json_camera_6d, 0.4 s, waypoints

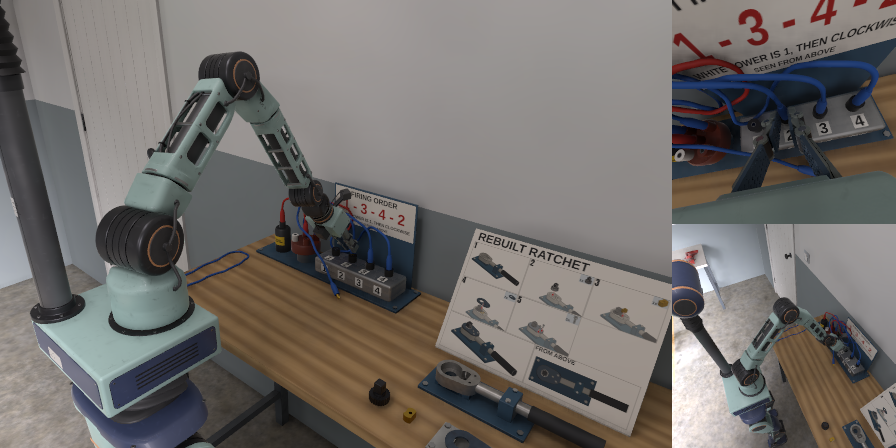R 40 61 1420, 41 49 77, 78 25 -57, 14. Base. Camera 737, 1 -92 -40
{"arm": {"position": [0.040, 0.061, 1.420], "rotation": [0.475, -0.834, 0.280, 0.781, 0.253, -0.571], "gripper": 0.014}, "base": [0.000, 0.000, 0.000]}

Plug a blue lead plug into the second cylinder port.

{"arm": {"position": [0.038, 0.086, 1.430], "rotation": [0.483, -0.824, 0.295, 0.781, 0.253, -0.572], "gripper": 0.000}, "base": [0.000, 0.000, 0.000]}
